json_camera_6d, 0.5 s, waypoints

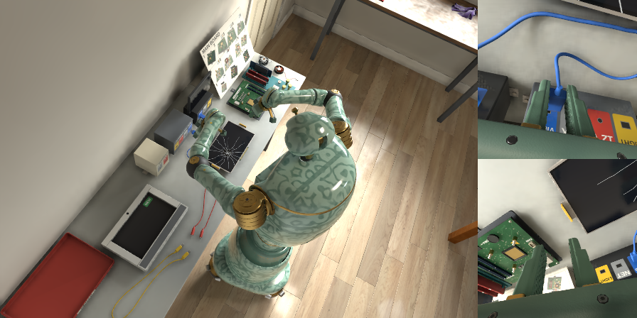R 73 -224 1754, -37 23 90, -72 54 -44, 29. L -206 -122 1750, -49 27 83, -45 73 -51, 19. Base. Camera 1525, 15 -49 -86
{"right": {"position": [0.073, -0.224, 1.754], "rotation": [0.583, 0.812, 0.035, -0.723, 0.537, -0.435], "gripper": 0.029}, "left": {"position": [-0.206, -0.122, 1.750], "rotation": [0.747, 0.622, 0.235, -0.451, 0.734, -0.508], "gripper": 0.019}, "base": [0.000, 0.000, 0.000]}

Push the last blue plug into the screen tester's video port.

{"right": {"position": [0.072, -0.224, 1.753], "rotation": [0.583, 0.812, 0.035, -0.722, 0.537, -0.436], "gripper": 0.029}, "left": {"position": [-0.209, -0.130, 1.758], "rotation": [0.743, 0.626, 0.235, -0.458, 0.733, -0.502], "gripper": 0.010}, "base": [0.000, 0.000, 0.000]}
